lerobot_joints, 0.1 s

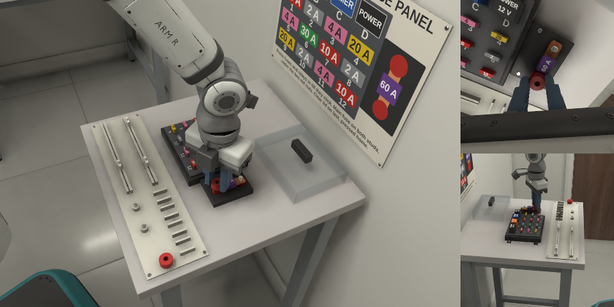R joints 32 37 109 0 34 -45, 494 -266 43, 0 0 -100, 23 -97 0, 22. Torso joints 485. Camera 153 -598 626, 51 46 -73, 70 -71 5
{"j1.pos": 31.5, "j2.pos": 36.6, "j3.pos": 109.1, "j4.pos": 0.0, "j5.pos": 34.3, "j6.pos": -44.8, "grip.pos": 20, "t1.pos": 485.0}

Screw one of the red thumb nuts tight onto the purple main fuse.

{"j1.pos": 31.6, "j2.pos": 36.5, "j3.pos": 109.3, "j4.pos": 0.4, "j5.pos": 33.8, "j6.pos": -13.8, "grip.pos": 10, "t1.pos": 485.0}
